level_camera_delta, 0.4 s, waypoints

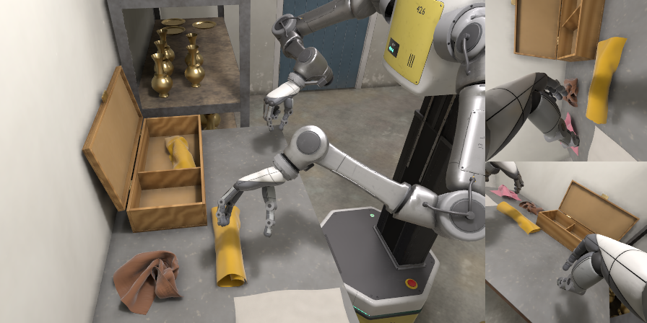R 109 611 975, -6 98 -20, -93 -13 -33, 8, tips 16 33 134, 16 68 136, 7 47 80, -11 43 71. L 7 599 535, -19 78 -60, 94 -3 -34, 87, tips 10 0 134, 25 -103 135, 6 -103 135, -11 -104 132. Base. Camera 742, 0 61 79, 100 0 0

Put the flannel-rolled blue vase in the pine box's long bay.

R500500500500500500499t500500500i500500500m500500500r500500500 L483527527548472506501t500500500i500500500m500500500r500500500 B500500500
